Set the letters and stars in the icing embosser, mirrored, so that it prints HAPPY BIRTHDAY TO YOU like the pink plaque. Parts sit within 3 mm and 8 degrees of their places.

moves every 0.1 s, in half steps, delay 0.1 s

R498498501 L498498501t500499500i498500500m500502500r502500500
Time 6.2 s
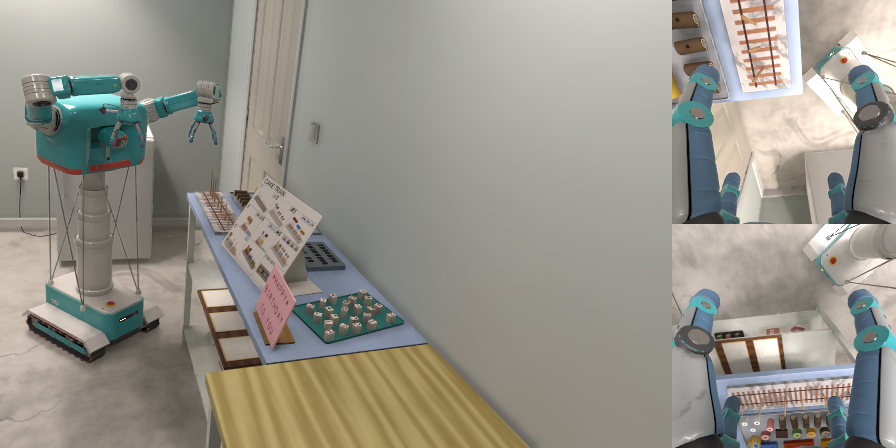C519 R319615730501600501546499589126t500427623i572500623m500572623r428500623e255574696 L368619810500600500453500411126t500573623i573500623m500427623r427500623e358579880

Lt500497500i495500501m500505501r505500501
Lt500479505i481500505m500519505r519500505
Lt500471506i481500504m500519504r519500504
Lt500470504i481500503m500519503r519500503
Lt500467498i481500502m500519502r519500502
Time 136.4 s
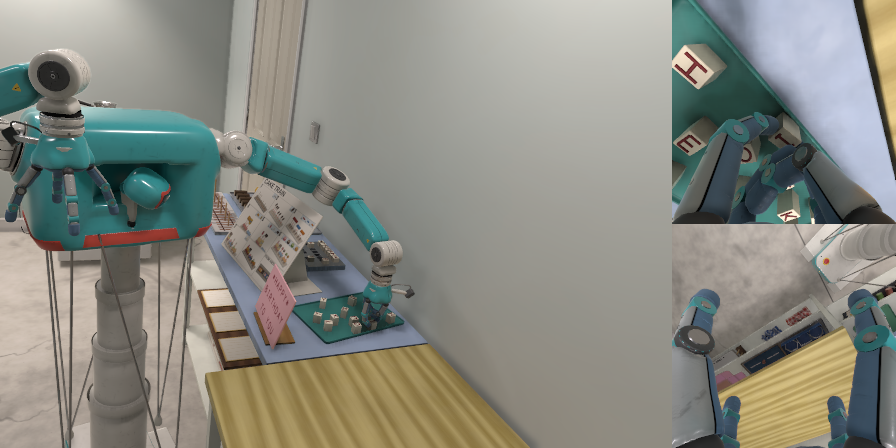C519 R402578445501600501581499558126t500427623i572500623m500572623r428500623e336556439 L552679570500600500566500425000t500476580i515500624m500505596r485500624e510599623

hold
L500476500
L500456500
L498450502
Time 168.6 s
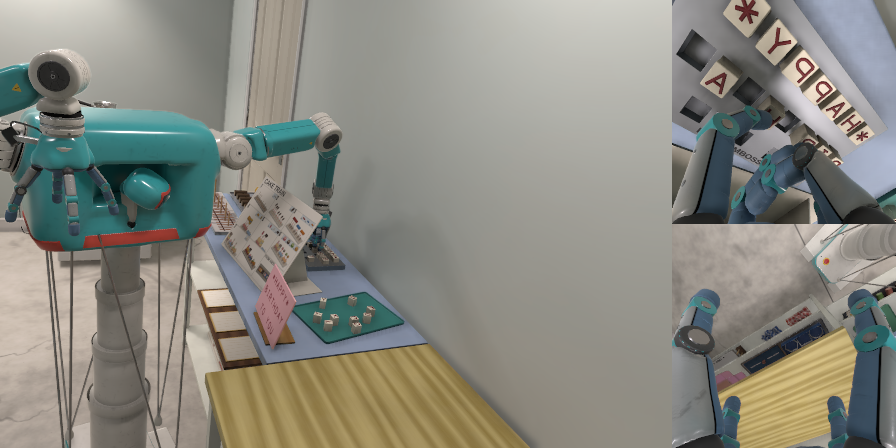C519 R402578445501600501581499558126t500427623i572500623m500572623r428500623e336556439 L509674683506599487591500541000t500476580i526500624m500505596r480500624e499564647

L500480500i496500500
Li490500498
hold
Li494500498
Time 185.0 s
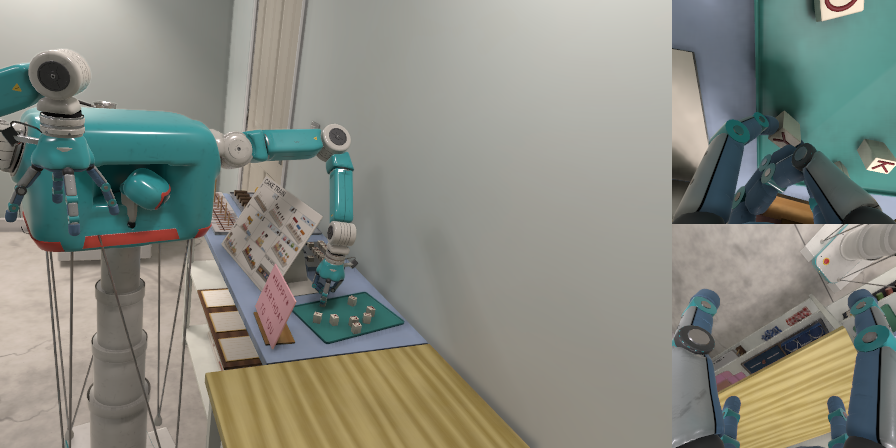C519 R402578445501600501581499558126t500427623i572500623m500572623r428500623e336556439 L517677593490599501599510491000t500476580i515500624m500505597r485500625e506570637

L501450508500502500500
L509460531500508500500
L517472560500514500500
L523484595500524500500
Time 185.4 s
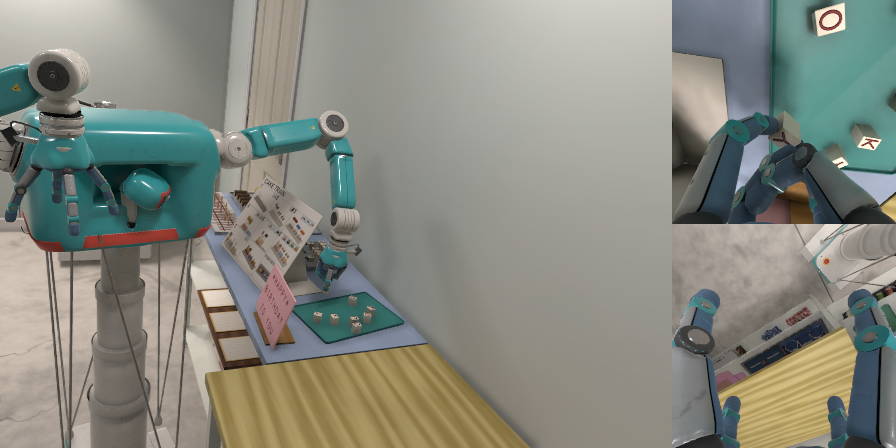C519 R402578445501600501581499558126t500427623i572500623m500572623r428500623e336556439 L518668598490600502599510487000t500476580i515500624m500505597r485500625e503561639

L527490623500532500500
L520494636500534500500
L511496640500536500500
L499498641500538500500
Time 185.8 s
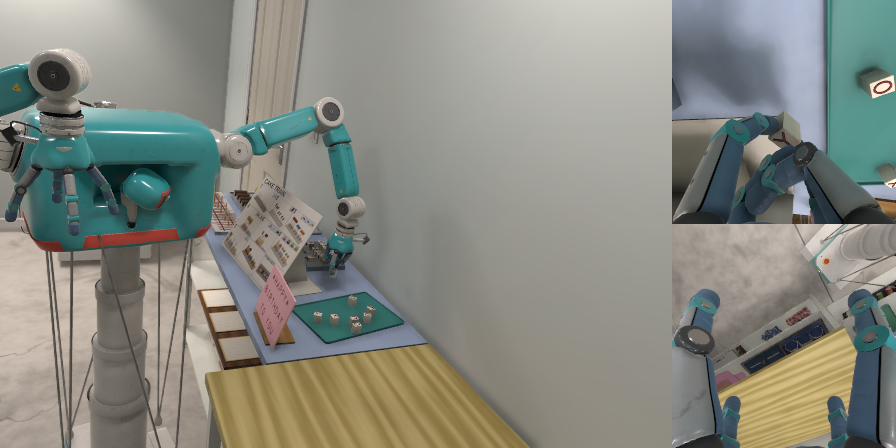C519 R402578445501600501581499558126t500427623i572500623m500572623r428500623e336556439 L522666624490599503593510465000t500476579i515500624m500505596r485500625e498551641

L489500640500540500500
L478502633500538500500
L472500626500536500500
L467500619500536500500
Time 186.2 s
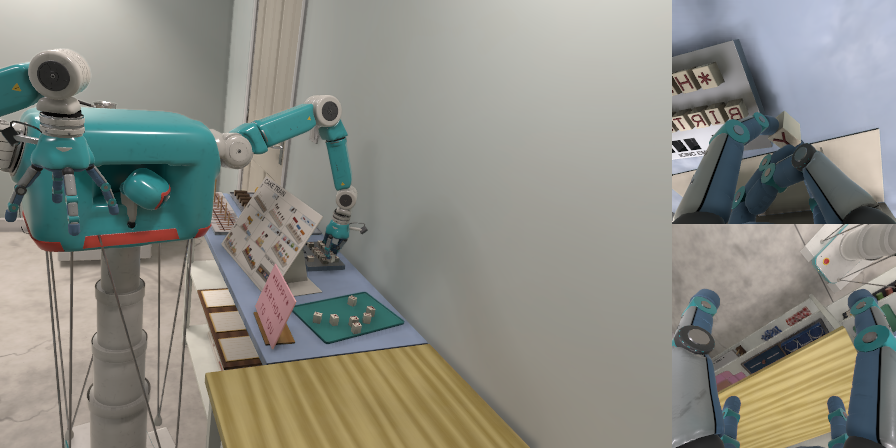C519 R402578445501600501581499558126t500427623i572500623m500572623r428500623e336556439 L520667654492600506580510441000t500476580i515500624m500505597r485500625e495548643

L461500613500536500500
L460498605500532500500
L459500597500528502500
L460502589500528502500
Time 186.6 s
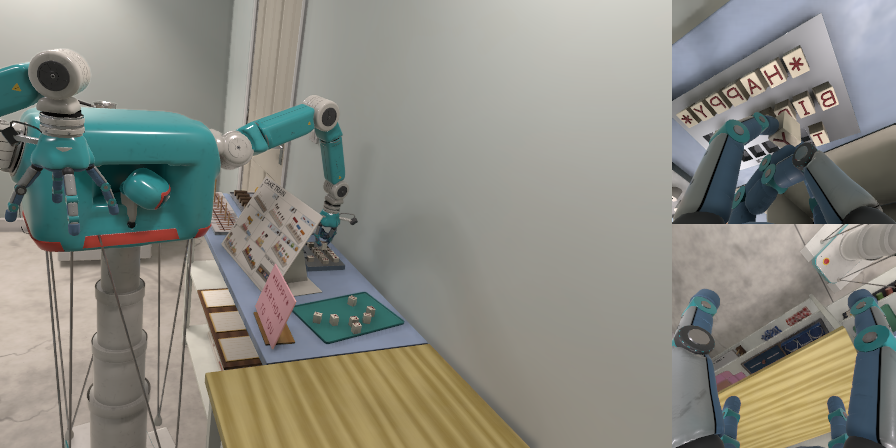C519 R402578445501600501581499558126t500427623i572500623m500572623r428500623e336556439 L512667678494600507564509424000t500476580i515500624m500505596r485500625e494550646

L460502583500526502500
L463504577502524502500
L465506573500524500500
L470510562500520500500
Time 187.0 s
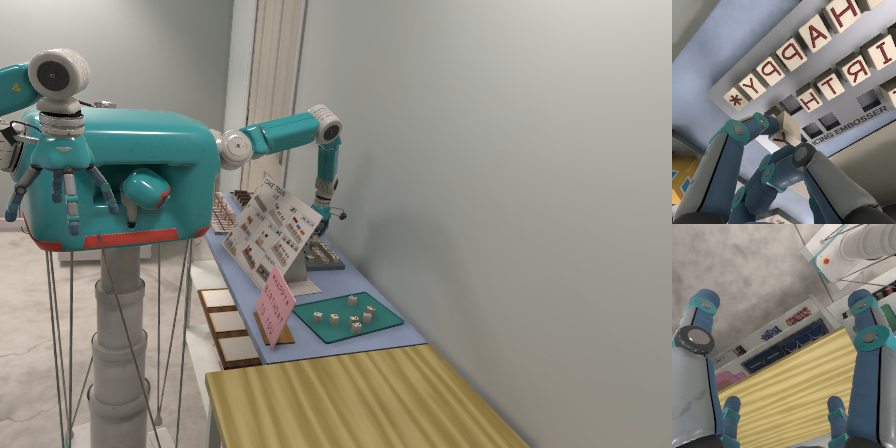C519 R402578445501600501581499558126t500427623i572500623m500572623r428500623e336556439 L504668696494599508549510413000t500476580i515500624m500505597r485500625e497558646

L478514540500512498500
L488520521500506498500e501534508
L495526508500502500500e497526510
L498522502
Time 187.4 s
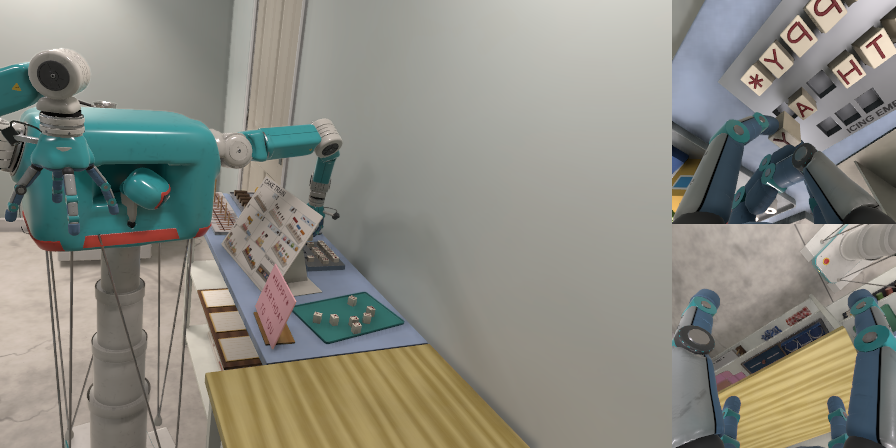C519 R402578445501600501581499558126t500427623i572500623m500572623r428500623e336556439 L500672704495600509541510409000t500476580i515500624m500505597r485500625e500569647

hold
hold
hold
hold
L502500502498500502500
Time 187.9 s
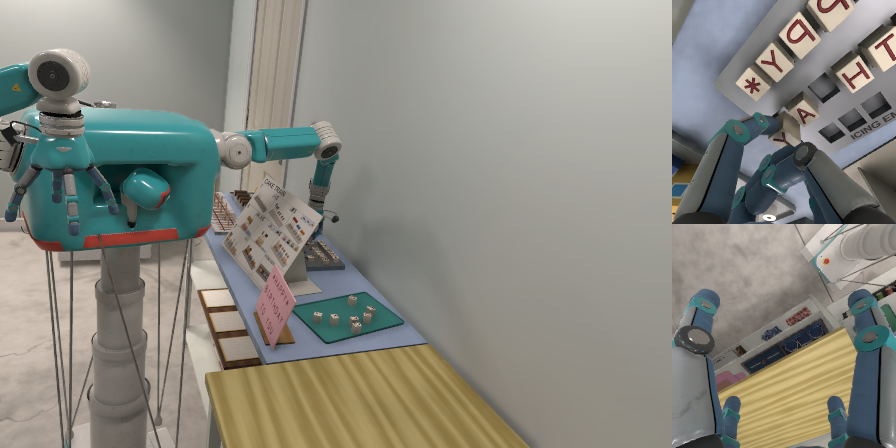C519 R402578445501600501581499558126t500427623i572500623m500572623r428500623e336556439 L500674704495600509541510409000t500476579i515500624m500505596r485500625e499571647

L502504502495500506500
L500504502
L500504502e495502506
L500506502
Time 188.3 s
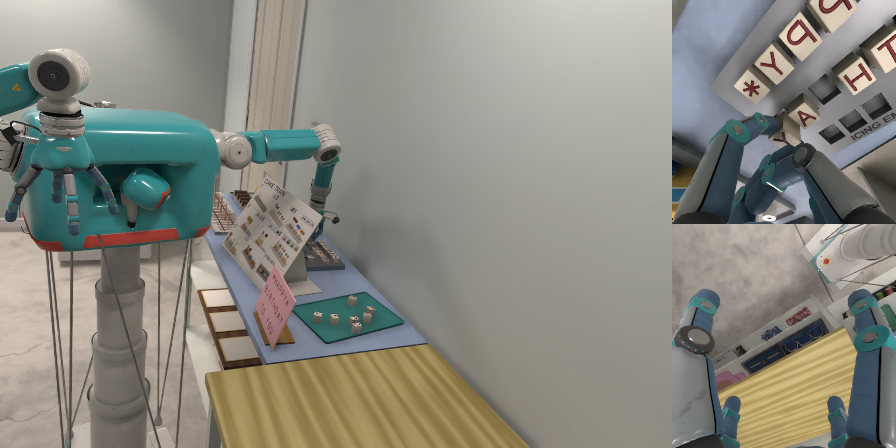C519 R402578445501600501581499558126t500427623i572500623m500572623r428500623e336556439 L500675704493600507541509409000t500476580i515500624m500505597r485500625e500573647

L498508502
L500514498
L500516498
L500514500e493506507
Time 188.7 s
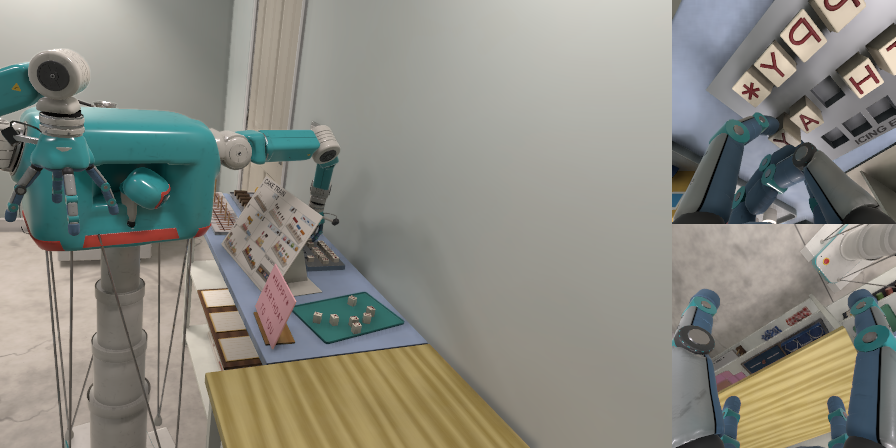C519 R402578445501600501581499558126t500427623i572500623m500572623r428500623e336556439 L500677704493599507541509409000t500476579i515500624m500505596r485500625e499575648

L500510500
L500502500i497500499r503500497
L500498500
Li495500498r505500496
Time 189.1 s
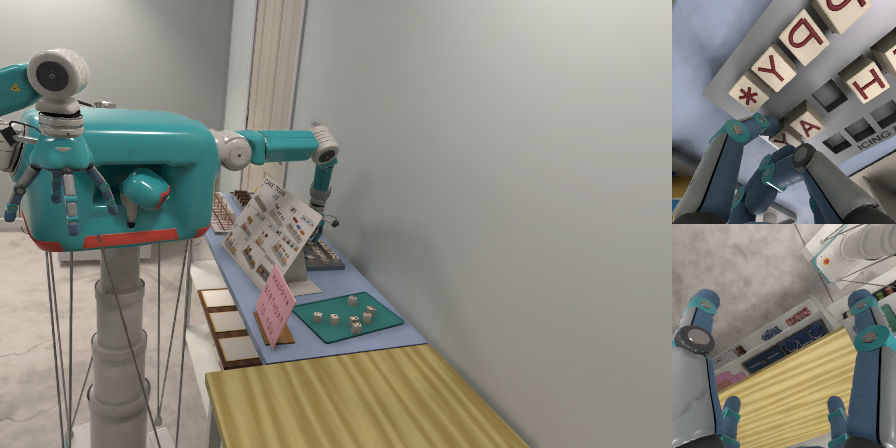C519 R401578445501600501581499558126t500427623i572500623m500572623r428500623e336556439 L500679704493599507541509409000t500476580i515500624m500505597r484500625e498575649

Li493500497r509500495
Li492500496r512500494
Li490500495r514500494
Li504500500r495500500
Li507500501r492500500
Li510500500r492500499
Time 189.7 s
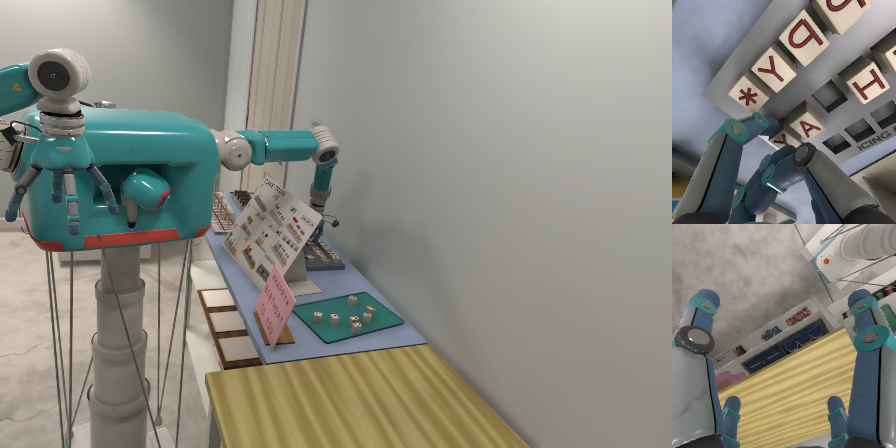C519 R402578445501600501581499558126t500427623i572500623m500572623r428500623e336556439 L500679704493600507541509409000t500476579i516500623m500505596r484500623e498575649

L500498500i510500501r495500500
Li510500502r501500501
hold
Li502500503r503500500
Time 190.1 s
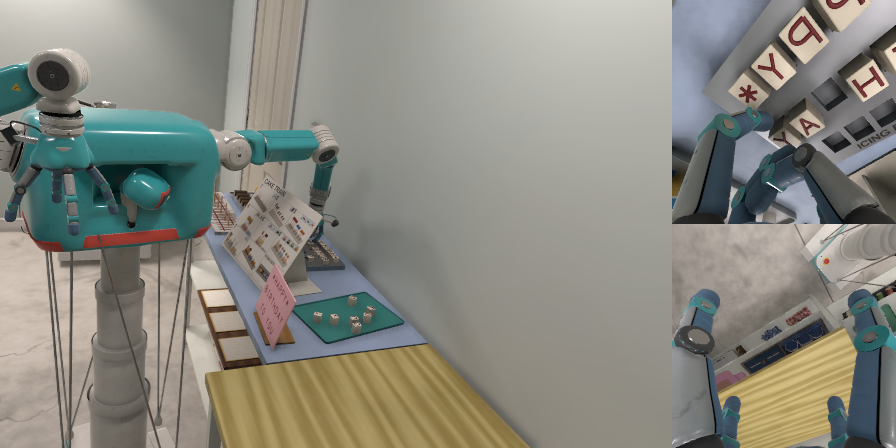C519 R401578445501600501581499558126t500427623i572500623m500572623r428500623e336556439 L500679704493600507541509409000t500476580i522500623m500505597r477500623e498575649

Li497500502
Li492500500
Li490500499r501500500
L498500500500500500500i490500497
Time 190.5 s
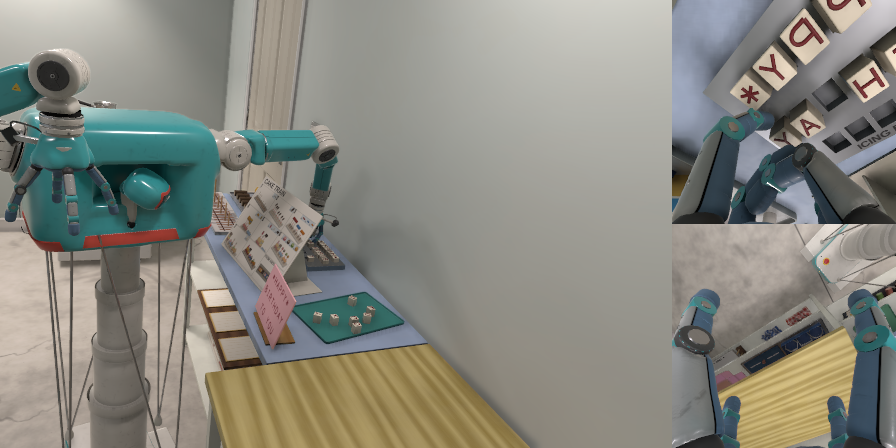C519 R402578445501600501581499558126t500427623i572500623m500572623r428500623e336556439 L500678704493600507541509409000t500476580i520500625m500505597r479500623e498575649

Li494500497
L498498500i500500498
L498498500i505500499
L498494500i508500499
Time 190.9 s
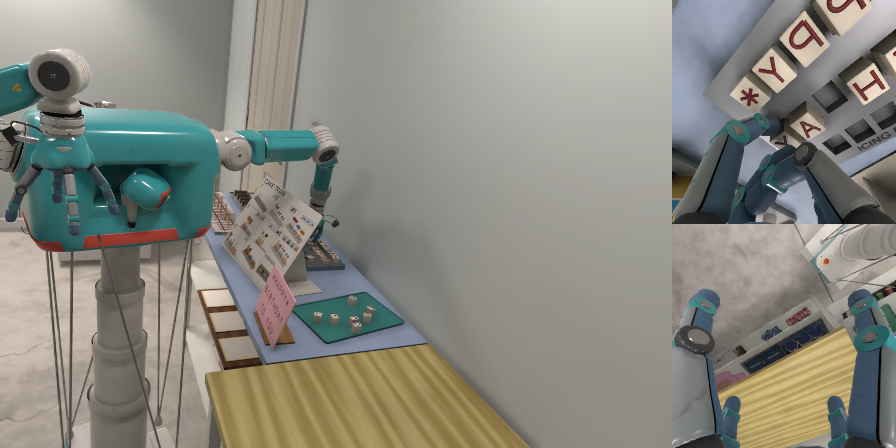C519 R402578445501600501581499558126t500427623i572500623m500572623r428500623e336556439 L500679704493600507541509409000t500476579i515500624m500505596r480500623e498575649

L498480502i508500499
L498470500498500500500i506500500e494470503
L490468497492500503500i501500501
L482474496487500507500i498500501
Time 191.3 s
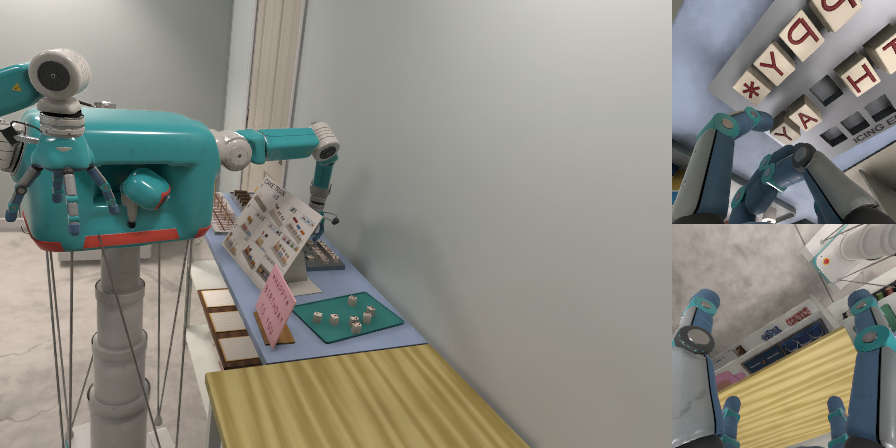C519 R402578445501600501581499558126t500427623i572500623m500572623r428500623e336556439 L500676704493600506541509409000t500476580i522500623m500505597r480500623e498571650

L480486494483500508500
L480496494485498507500
L488506497492498503500
L496514500
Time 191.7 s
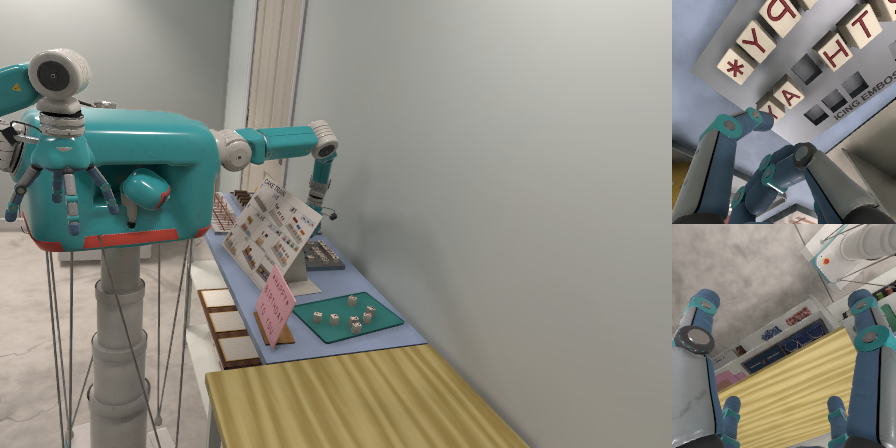C519 R402578445501600501581499558126t500427623i572500623m500572623r428500623e336556439 L496672702488599496541501409000t500476579i521500624m500505596r480500623e497571651

L500516502
L502514504
L502514502
L498514502
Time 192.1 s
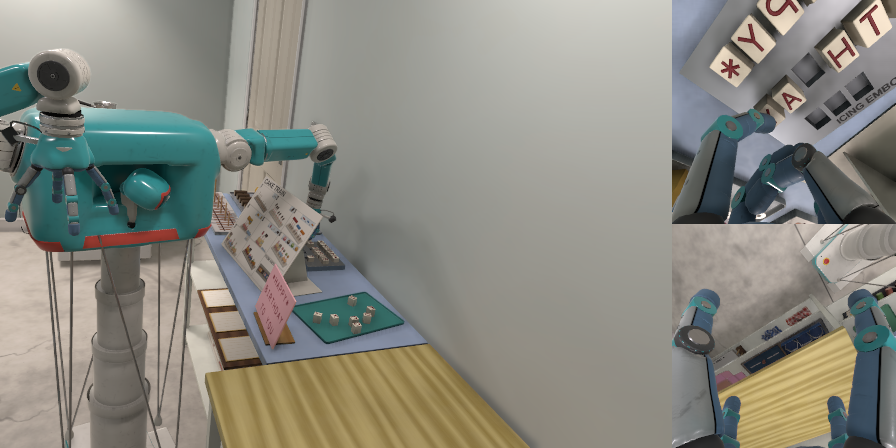C519 R402578445501600501581499558126t500427623i572500623m500572623r428500623e336556439 L496675703488599495541500409000t500476580i518500622m500505597r480500623e496575652

L496510500i506500503
L496502500498500502500i509500504
L494492497i510500504
L496482498i511500504
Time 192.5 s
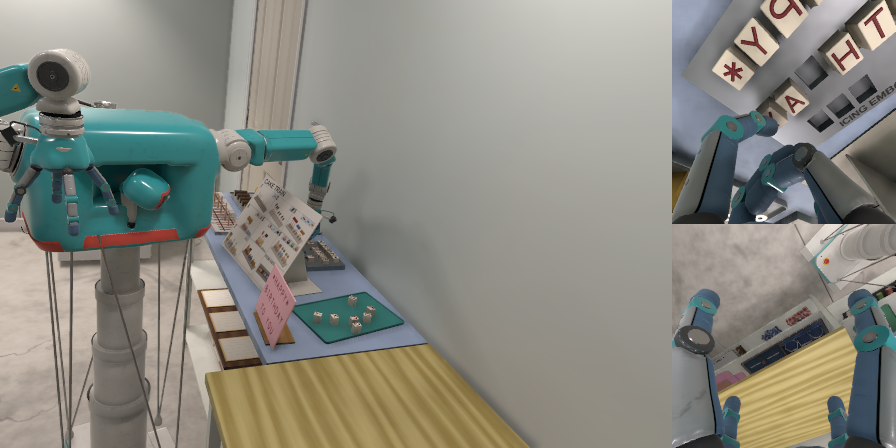C519 R402578445501600501581499558126t500427623i572500623m500572623r428500623e336556439 L496676703488599495541500409000t500476580i517500621m500505597r480500623e496575652

L500476500i510500504
L500478500i500500501
L500486500i495500499
Li493500498
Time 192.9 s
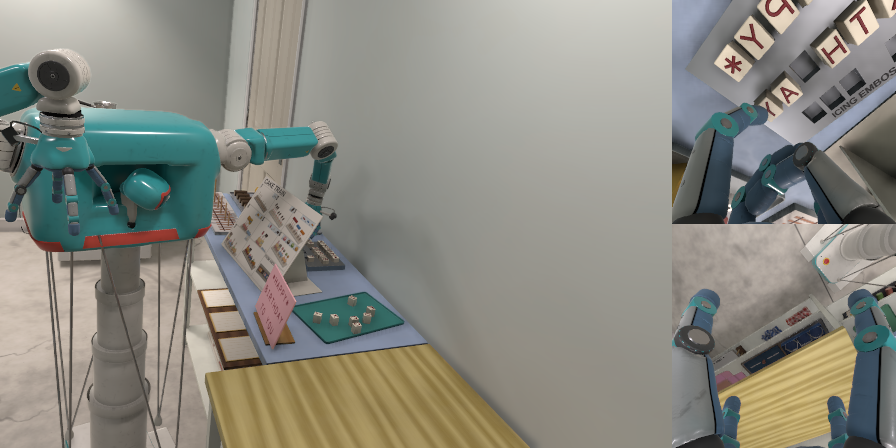C519 R402578445501600501581499558126t500427623i572500623m500572623r428500623e336556439 L496672702488599494541500409000t500476579i528500626m500505596r480500623e497572651

Li495500498
hold
L498494502
L498482502
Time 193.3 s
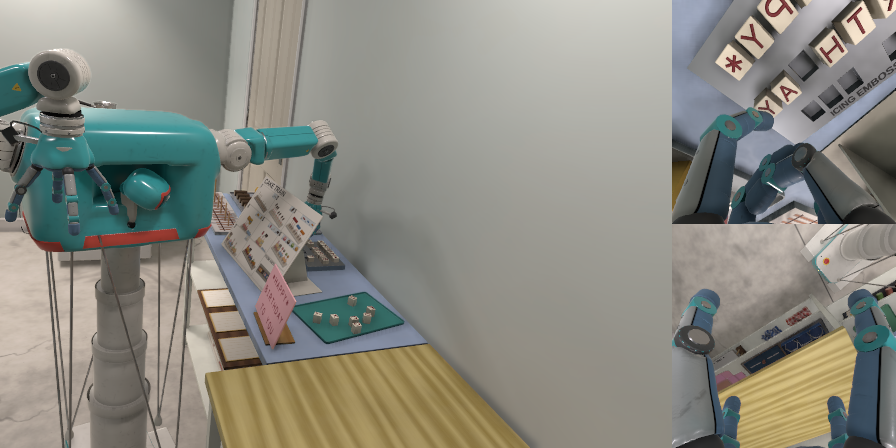C519 R402578445501600501581499558126t500427623i572500623m500572623r428500623e336556439 L496671702487599494541500409000t500476580i521500624m500505597r480500623e497571651

L502468498
L511462485
L525464466
L546472440500500498500
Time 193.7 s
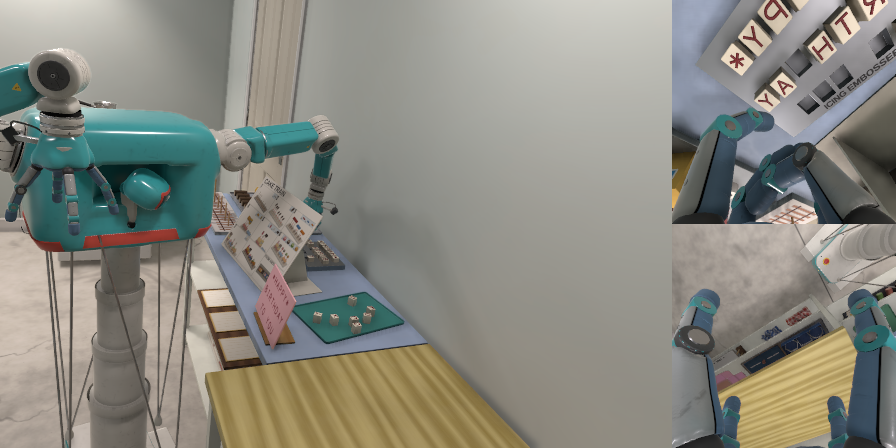C519 R402578445501600501581499558126t500427623i572500623m500572623r428500623e336556439 L496666701488599494541500409000t500476579i521500624m500505596r480500623e497566650

L562482413502498496500
L572490398502498496500
L572494392500498496500
L569498388500498496500
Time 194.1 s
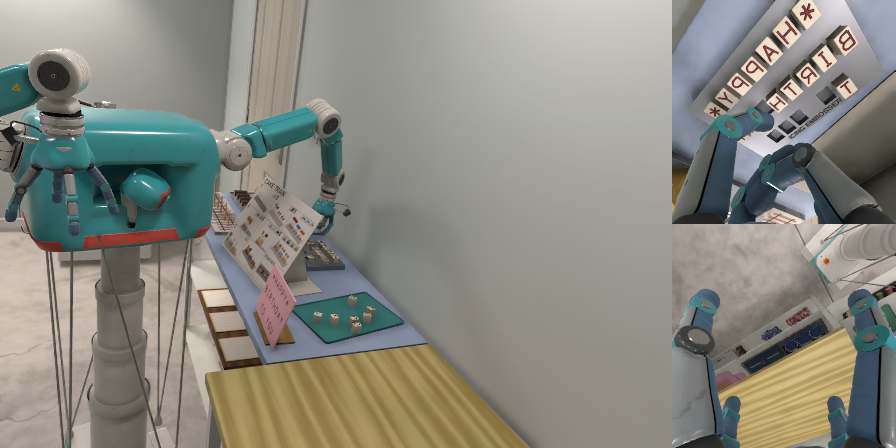C519 R402578445501600501581499558126t500427623i572500623m500572623r428500623e336556439 L509662684490599495542500409000t500476580i521500624m500505597r480500623e496552645

L565498385
L559498383502498496500
L551498380502496496500
L546498376500496496500
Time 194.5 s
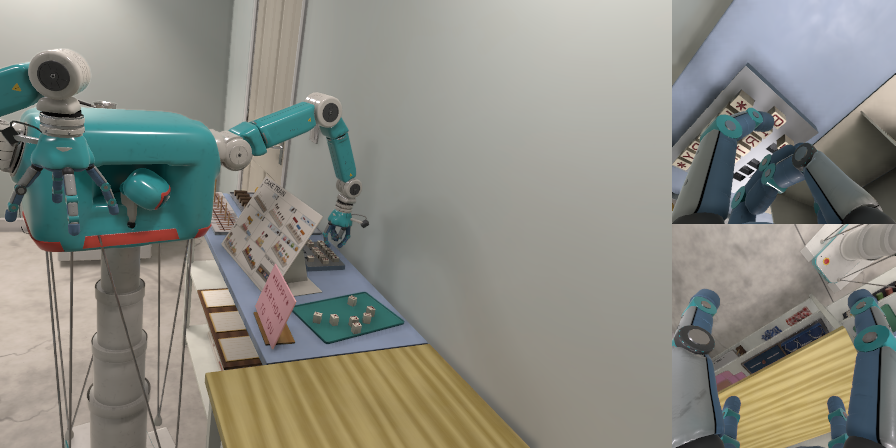C519 R402578445501600501581499558126t500427623i572500623m500572623r428500623e336556439 L523662658492600497543500410000t500476580i521500624m500505597r480500623e495546642

L540498375
L534498373500498498500
L530498372500496496500
L526500370500496496500
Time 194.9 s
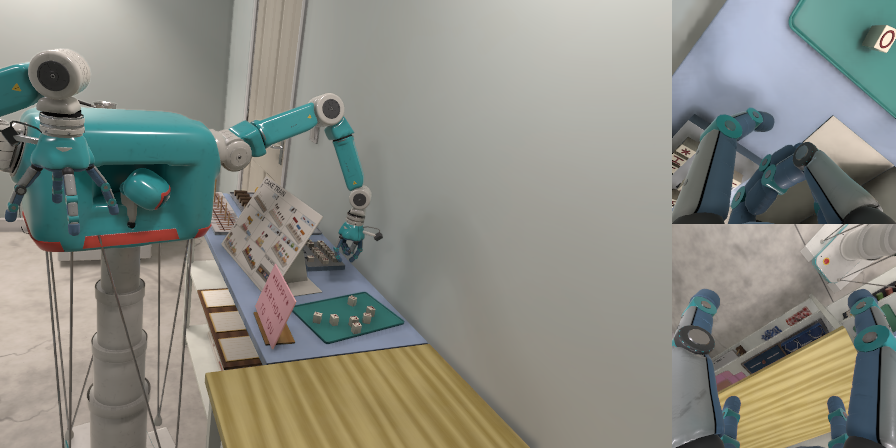C519 R402578445501600501581499558126t500427623i572500623m500572623r428500623e336556439 L532662631494600497544500410000t500476579i521500624m500505596r480500623e498547639

L524498370
L520496369500498496500
L518498369503496494500
L514502369e532606481
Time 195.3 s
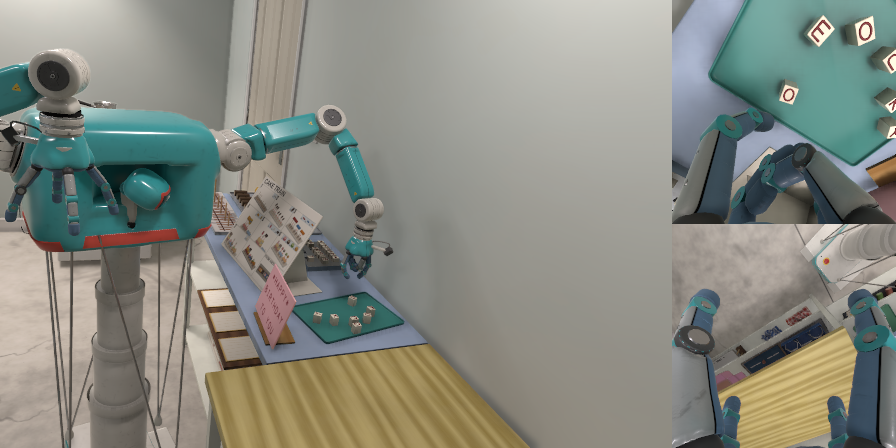C519 R402578445501600501581499558126t500427623i572500623m500572623r428500623e336556439 L537662602496600498545500411000t500476580i521500624m500505597r480500623e502559641

L514506373500498496500
L509514380500498496500
L505524398
L504532432502498498500
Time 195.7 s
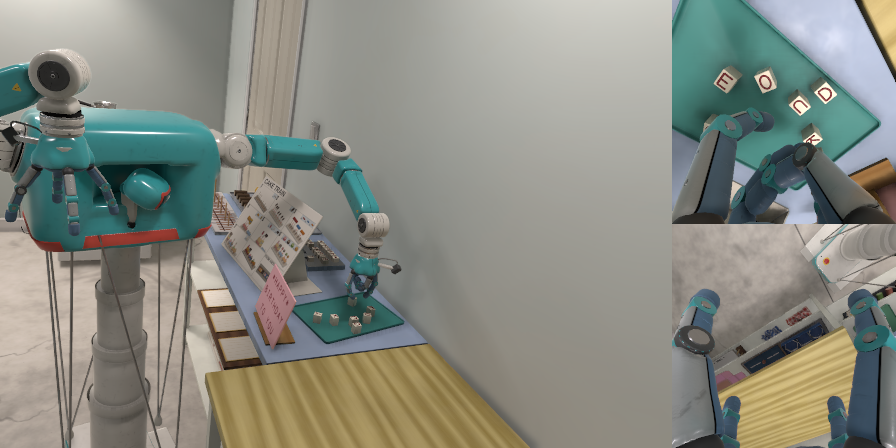C519 R402578445501600501581499558126t500427623i572500623m500572623r428500623e336556439 L541664574499600499547500412000t500476579i521500624m500505596r480500623e509582633

L501538468
L499534490
L498526500
L498512502
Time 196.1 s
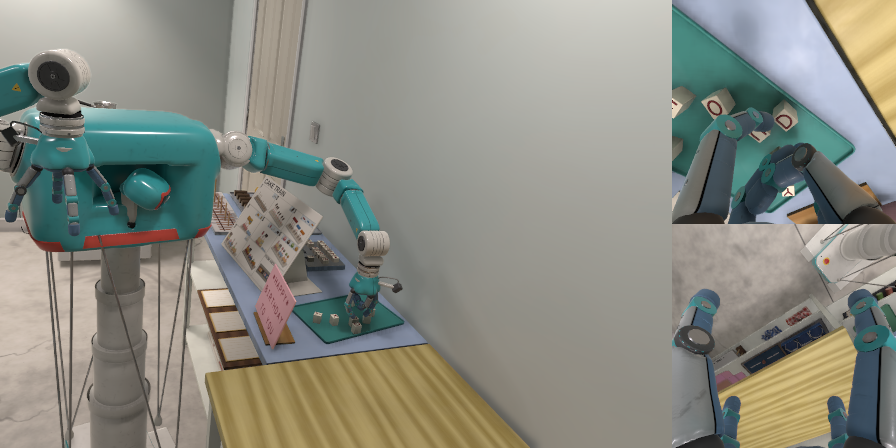C519 R402578445501600501581499558126t500427623i572500623m500572623r428500623e336556439 L541672564500600500548500412000t500476580i521500624m500505597r480500623e511594624

hold
hold
L498510502500502500500
L498522502
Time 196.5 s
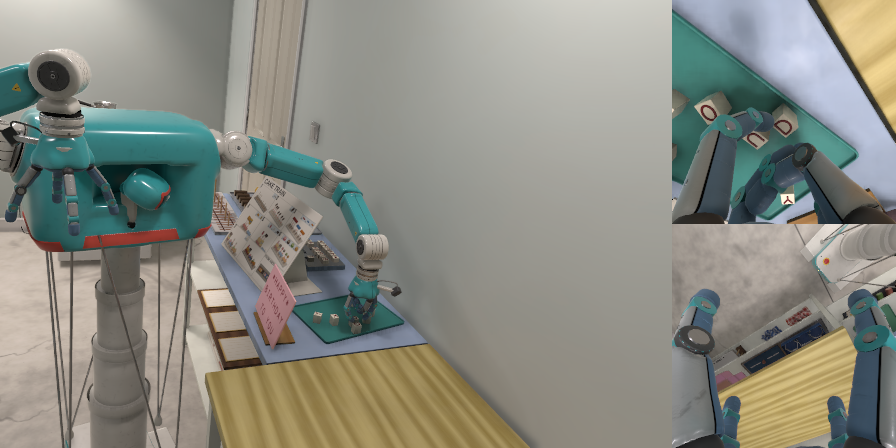C519 R402578445501600501581499558126t500427623i572500623m500572623r428500623e336556439 L541673564500600500548500412000t500476580i521500624m500505597r480500623e511594624

L498526502
L500522502
L500512502
hold
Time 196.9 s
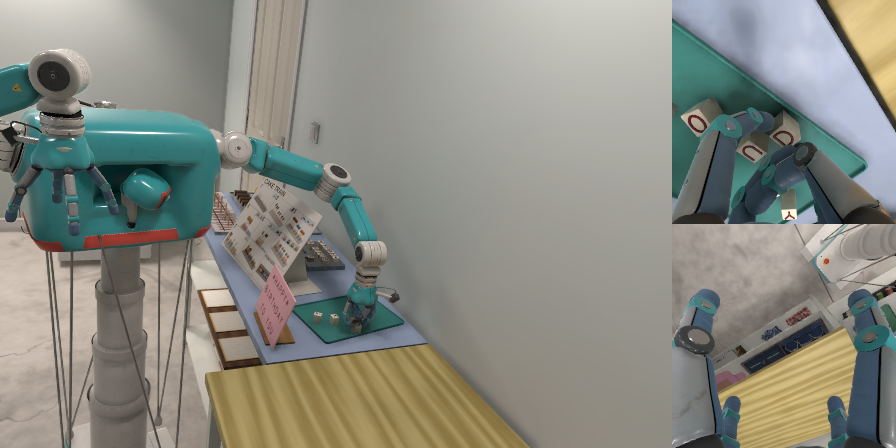C519 R402578445501600501581499558126t500427623i572500623m500572623r428500623e336556439 L541679564500600500547500412000t500476579i521500624m500505596r480500623e510597623

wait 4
L498496500
hold
hold
hold
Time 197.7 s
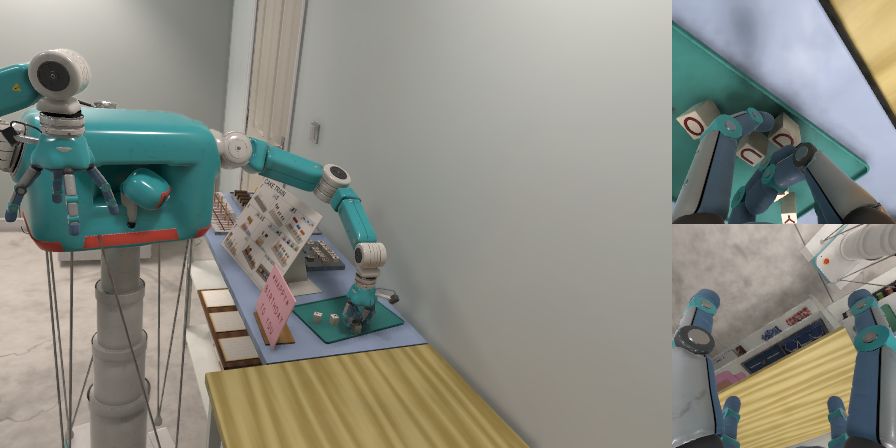C519 R402578445501600501581499558126t500427623i572500623m500572623r428500623e336556439 L541679564500600500547500412000t500476579i521500624m500505596r480500623e510598623

Li493500500r507500500
hold
hold
Li495500499r504500499
Li492500498r506500498
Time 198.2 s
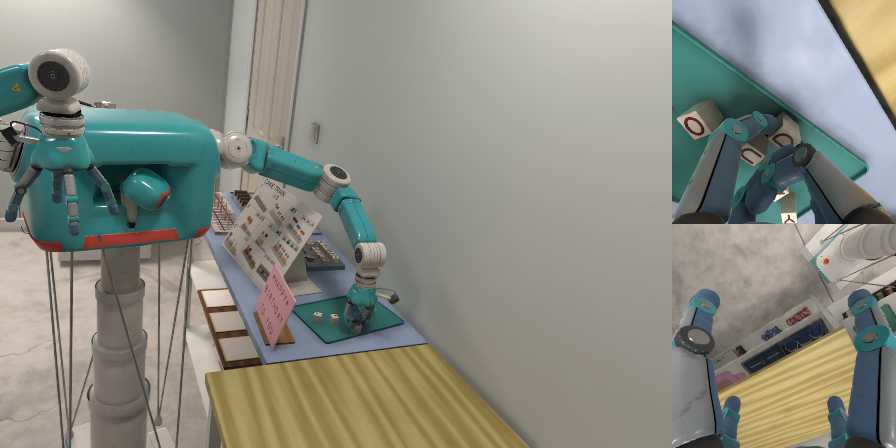C519 R402578445501600501581499558126t500427623i572500623m500572623r428500623e336556439 L541679564500600500547500412000t500476580i516500625m500505597r484500624e510598623

Li490500496r509500496
Li488500494r511500495
Li487500493r513500494
Li486500493r515500493
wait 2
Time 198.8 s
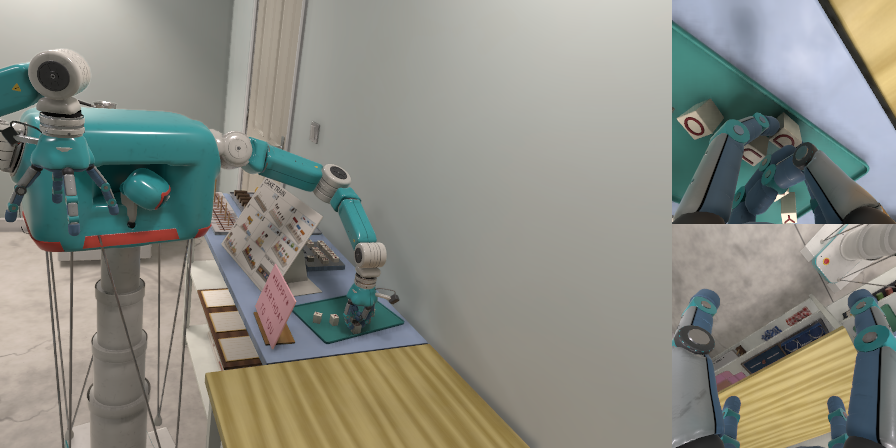C519 R402578445501600501581499558126t500427623i572500623m500572623r428500623e336556439 L541679564500600500547500412000t500476579i515500624m500505596r484500624e510598623

L500478502
L500458502
L500448502
L497450508498496500500
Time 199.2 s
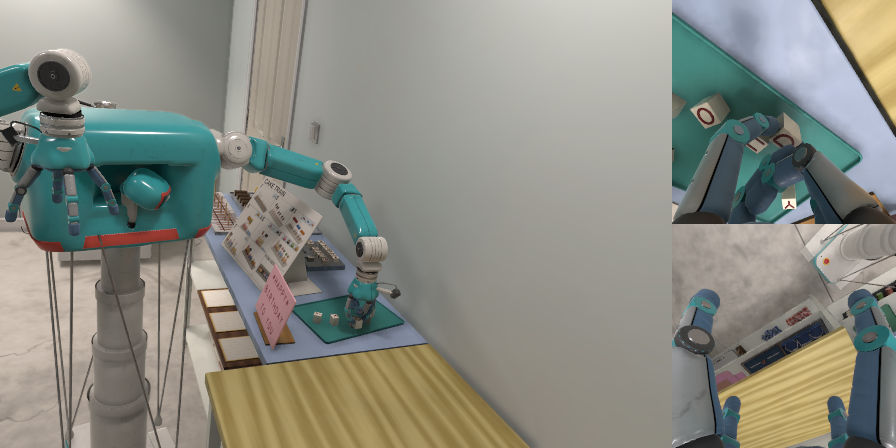C519 R402578445501600501581499558126t500427623i572500623m500572623r428500623e336556439 L541674564500600500547500412000t500476580i515500624m500505597r484500624e511595624

L493462530498482500500
L489476557500464500500
L482486589500442500500
L478492612500426500500
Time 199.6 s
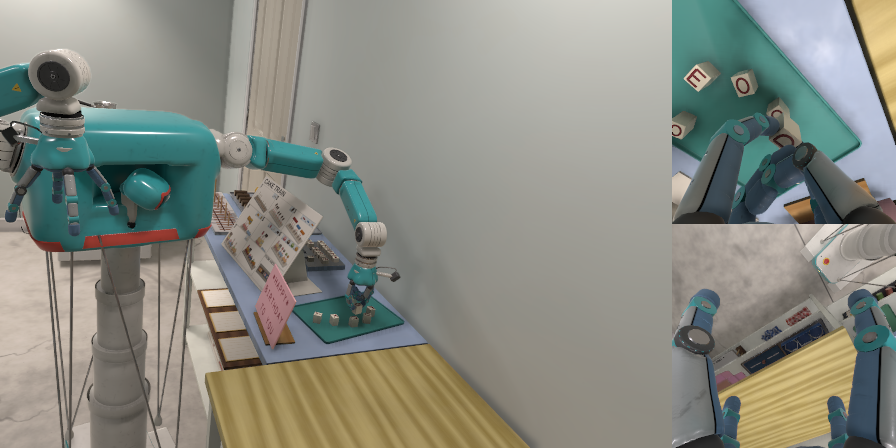C519 R402578445501600501581499558126t500427623i572500623m500572623r428500623e336556439 L539667573500600500564500423000t500476580i515500624m500505596r484500624e509587630

L472496624500418502500
L472498624498416502500
L472498624498416500500
L471498624500416500500
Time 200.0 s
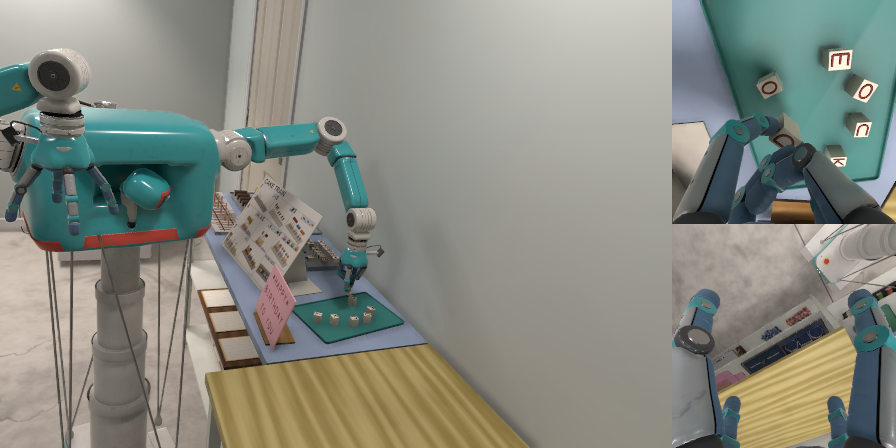C519 R402578445501600501581499558126t500427623i572500623m500572623r428500623e336556439 L533667599500600499597500475000t500476580i515500624m500505597r484500624e503566641

L471498624500416502500
L471498624500416502500
L471498624500416500500
L469498624500418498500
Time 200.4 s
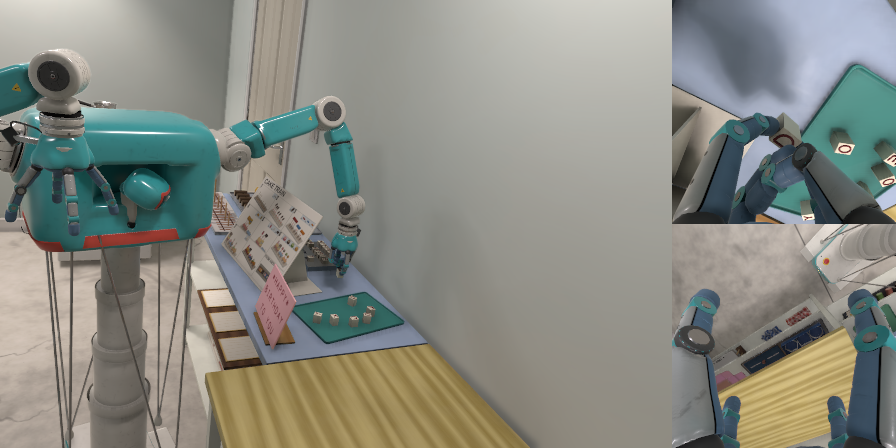C519 R402578445501600501581499558126t500427623i572500623m500572623r428500623e336556439 L527667627500600499592501538000t500476580i515500624m500505597r484500624e499549638

L466496625500416498500
L462496625500416500500
L459498623500414500500
L455500622502414502500
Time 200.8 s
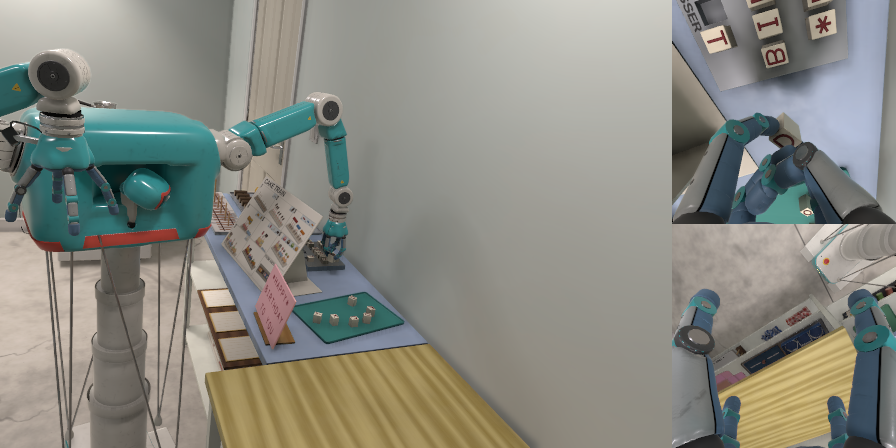C519 R402578445501600501581499558126t500427623i572500623m500572623r428500623e336556439 L520667654501600499551500586000t500476579i515500624m500505596r484500624e496546641

L452500624502414502500
L453502620500414500500
L456506610500420498500
L461510597502430498500
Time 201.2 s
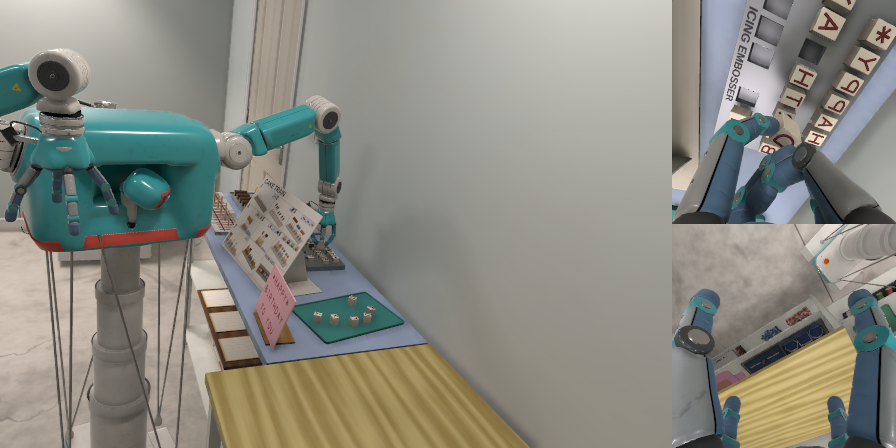C519 R402578445501600501581499558126t500427623i572500623m500572623r428500623e336556439 L510667680501600500489500599000t500476580i515500624m500505597r484500624e495551645

L472514566502452500500
L485518535500476500500
L493524513500490500500
L498526504
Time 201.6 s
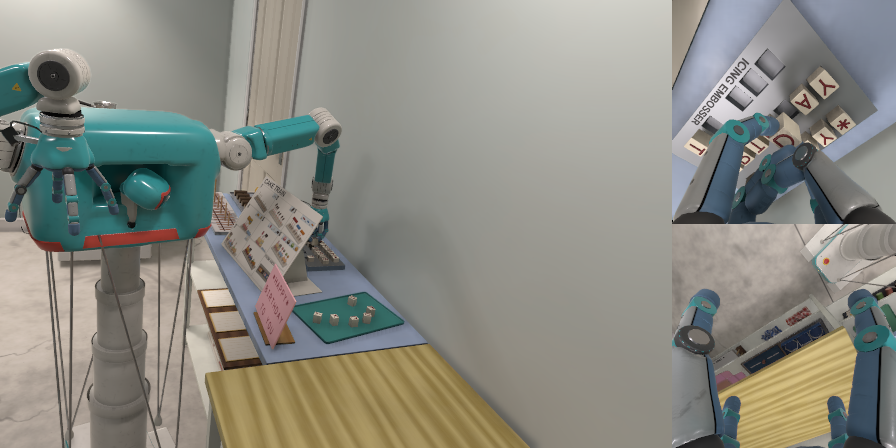C519 R402578445501600501581499558126t500427623i572500623m500572623r428500623e336556439 L505671692501600501459500591000t500476580i515500624m500505597r484500624e497561647

L500516500
hold
hold
hold
L498502502498500498500
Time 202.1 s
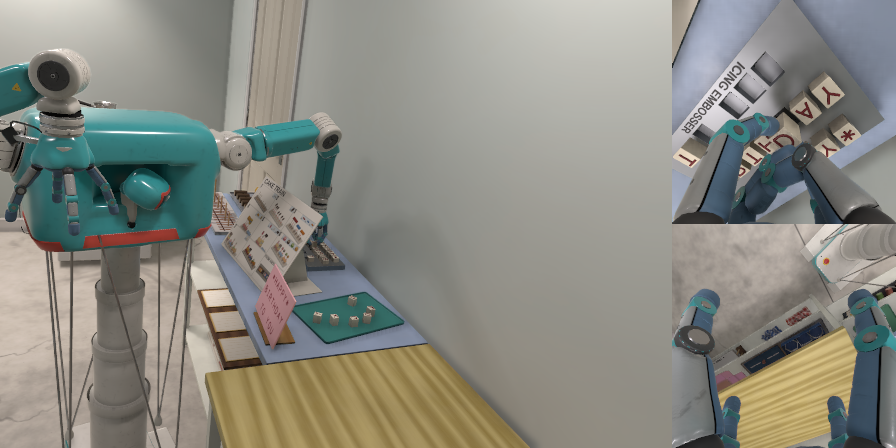C519 R402578445501600501581499558126t500427623i572500623m500572623r428500623e336556439 L505675692501600501459500591000t500476580i515500624m500505597r484500624e498564648

L498504504498500496500
L498504504
L498504500
L498508500
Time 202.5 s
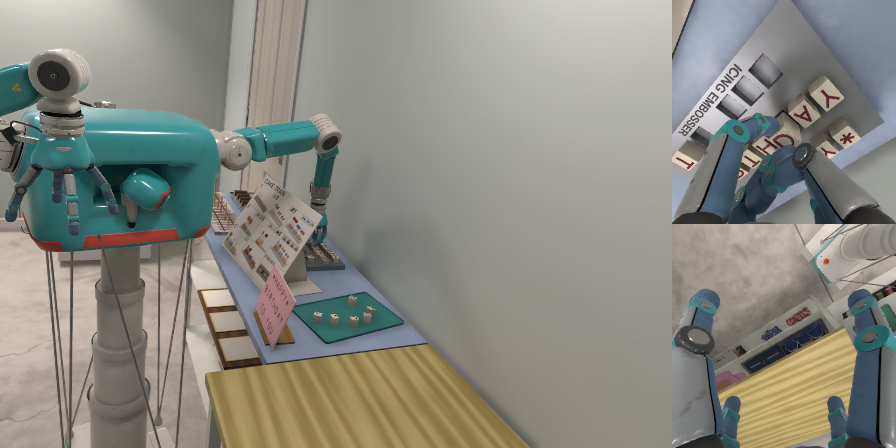C519 R402578445501600501581499558126t500427623i572500623m500572623r428500623e336556439 L505676693503600500459501591000t500476580i515500624m500505597r484500624e498566648

L500510500
L500512500
L498516500
L498516500
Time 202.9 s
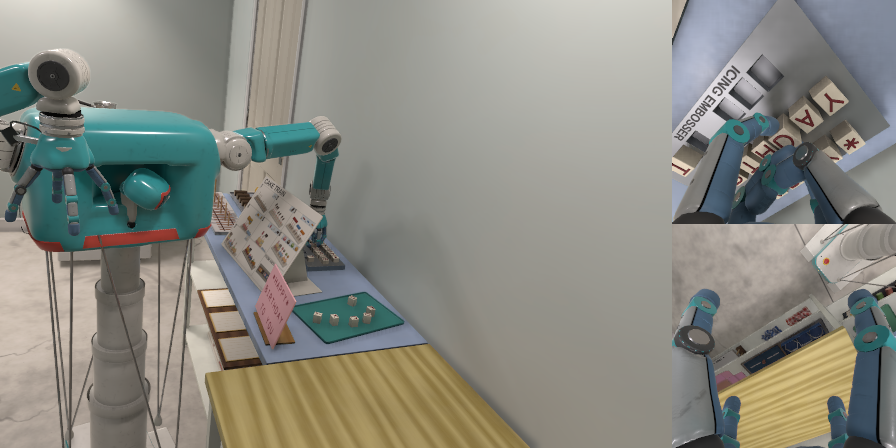C519 R402578445501600501581499558126t500427623i572500623m500572623r428500623e336556439 L505678693503600501459501591000t500476579i515500624m500505596r484500624e498567648

L500512500
L500504500i499500500r503500499
L500500500i498500499r505500498
L500500500i496500498r507500497
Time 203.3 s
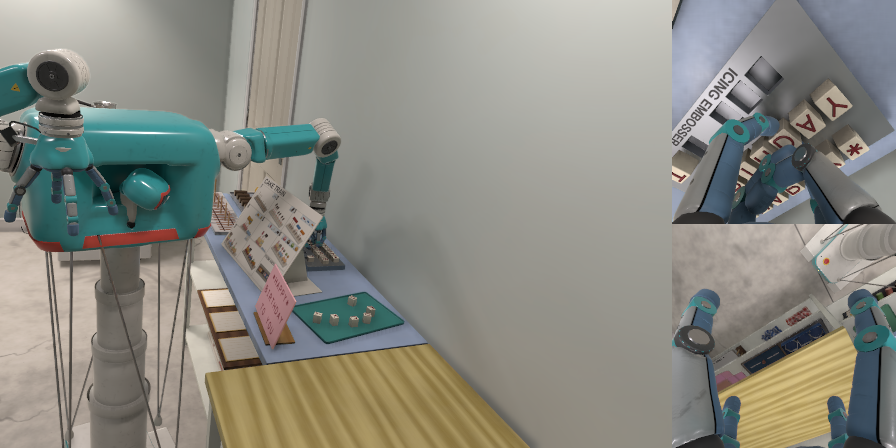C519 R401578445501600501581499558126t500427623i572500623m500572623r428500623e336556439 L505679693503600501459501591000t500476580i515500624m500505597r484500624e499569648

Li494500497r510500495
L498498500i491500496r511500494
Li489500496r513500494
Li496500497r506500496
Li499500498r503500497
Li504500499r499500498
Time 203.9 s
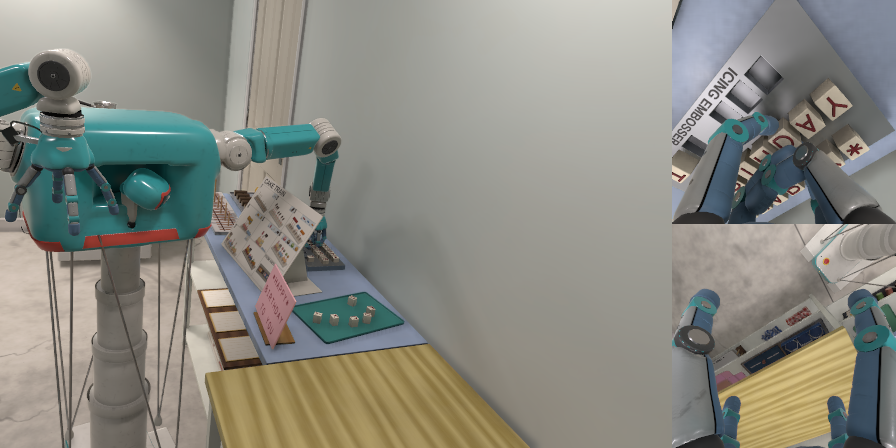C519 R402578445501600501581499558126t500427623i572500623m500572623r428500623e336556439 L505679693503600500459501591000t500476579i515500624m500505596r484500624e499569648

Li506500499r498500498
Li508500500r496500500
Li503500501r496500501
Li499500501r498500502
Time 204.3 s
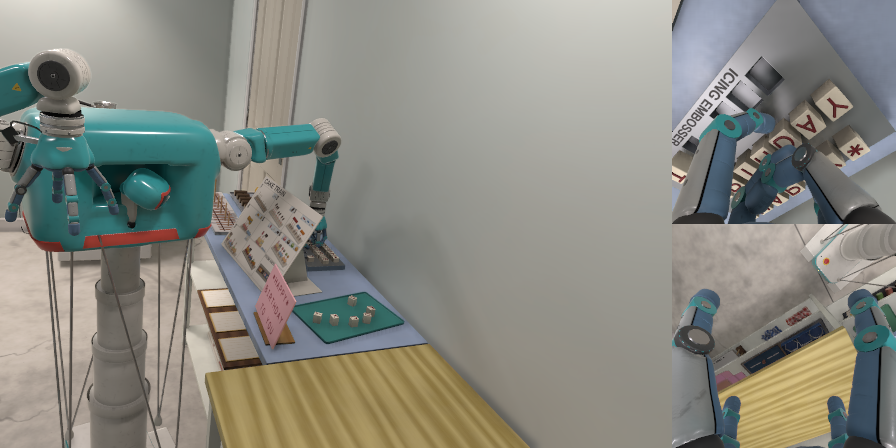C519 R402578445501600501581499558126t500427623i572500623m500572623r428500623e336556439 L504679693503600500459501591000t500476580i521500622m500505597r481500622e499569648

hold
Lr501500500
Lr502500500
Lr501500500
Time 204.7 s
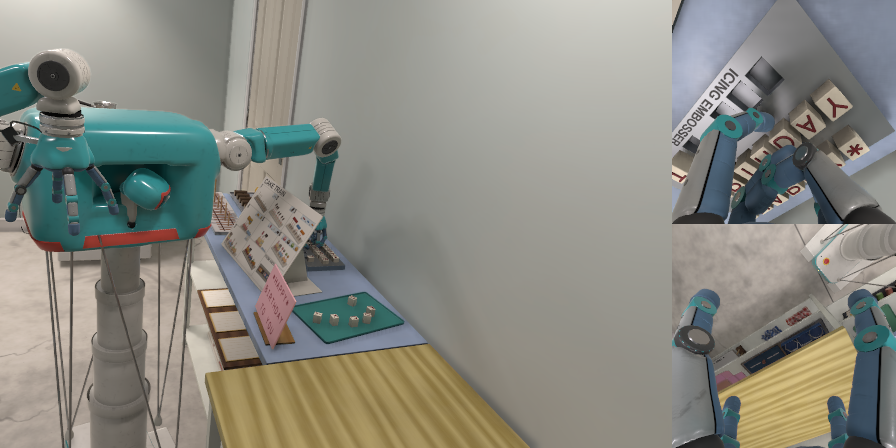C519 R402578445501600501581499558126t500427623i572500623m500572623r428500623e336556439 L505679693503600500459501591000t500476579i520500623m500505596r480500623e499569648

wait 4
L500500500
hold
hold
L500480500r499500499
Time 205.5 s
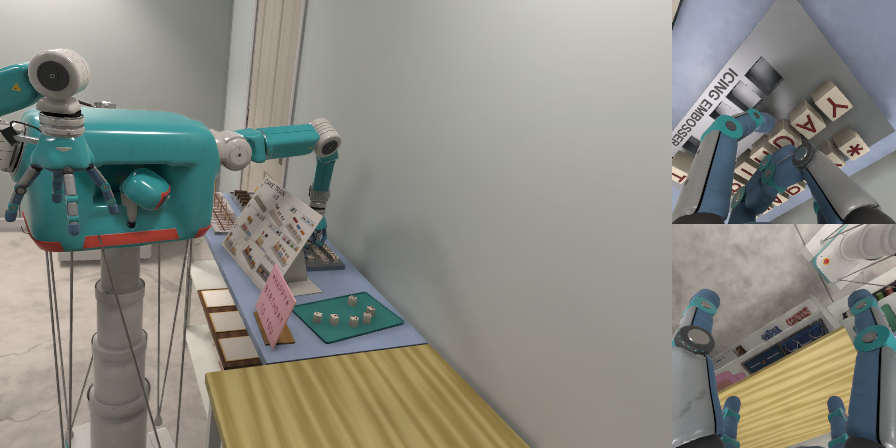C519 R402578445501600501581499558126t500427623i572500623m500572623r428500623e336556439 L505679693503600501459501591000t500476580i520500623m500505597r481500624e499569648

L502462498
L511452491500504500500
L526452476500512500500
L553464451500522502500r500500501
